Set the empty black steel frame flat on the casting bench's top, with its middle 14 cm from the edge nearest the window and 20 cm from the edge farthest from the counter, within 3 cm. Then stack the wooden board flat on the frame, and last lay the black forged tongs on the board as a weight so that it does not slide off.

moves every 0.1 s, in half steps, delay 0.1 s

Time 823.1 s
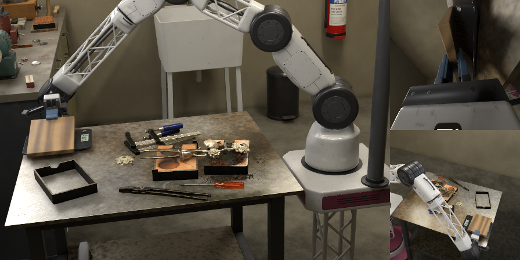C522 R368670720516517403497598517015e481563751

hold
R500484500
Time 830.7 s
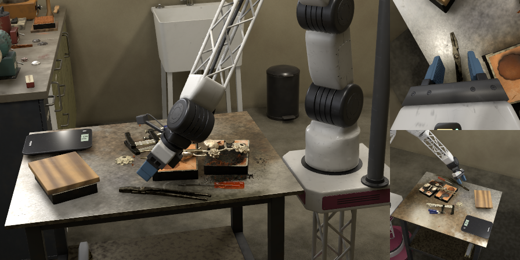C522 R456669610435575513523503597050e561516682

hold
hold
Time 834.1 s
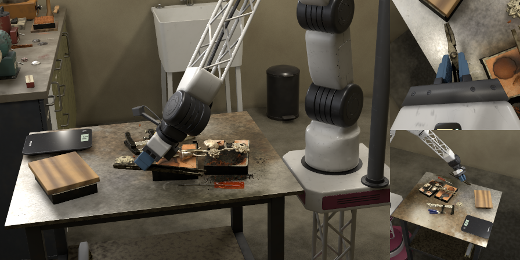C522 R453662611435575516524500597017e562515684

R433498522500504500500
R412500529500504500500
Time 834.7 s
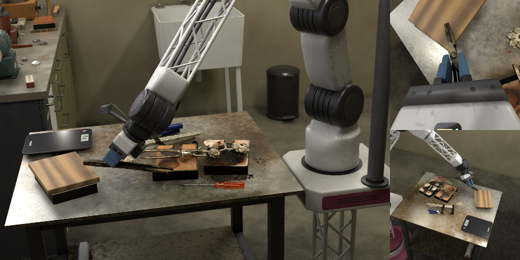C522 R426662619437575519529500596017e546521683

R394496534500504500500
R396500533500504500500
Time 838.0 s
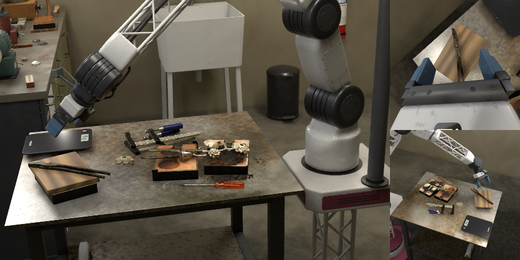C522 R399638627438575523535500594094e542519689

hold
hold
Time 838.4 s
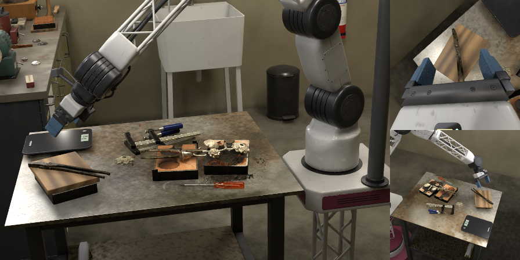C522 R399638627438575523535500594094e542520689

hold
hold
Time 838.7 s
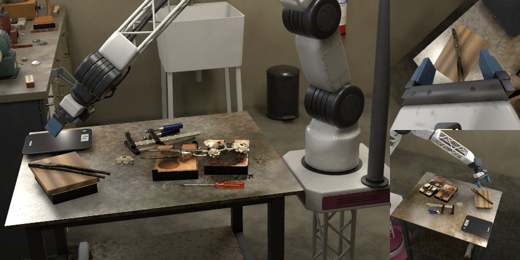C522 R399638627438575523535500594094e542520689

done
